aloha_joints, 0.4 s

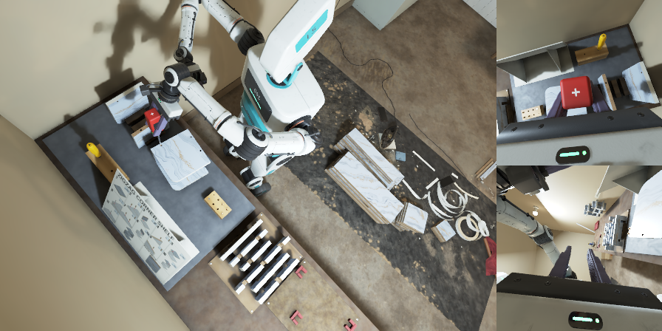R joints 115 69 -124 131 23 31 -26, 339 -23 365, 2 100 0, -1 0 -100, 40. L joints 121 -1 -96 69 -85 90 -103, 552 -36 355, 44 7 -90, 16 -99 0, 42. Torso joints 388. Base. Camera 603 461 1317, -30 -22 -93, -88 44 18
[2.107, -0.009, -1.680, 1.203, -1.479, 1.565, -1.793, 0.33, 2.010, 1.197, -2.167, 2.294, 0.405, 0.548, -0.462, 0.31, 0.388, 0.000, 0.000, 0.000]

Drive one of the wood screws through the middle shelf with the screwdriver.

[2.074, 0.001, -1.699, 1.246, -1.500, 1.536, -1.752, 0.25, 2.010, 1.197, -2.167, 2.294, 0.405, 0.548, -0.462, 0.31, 0.389, 0.000, 0.000, 0.000]
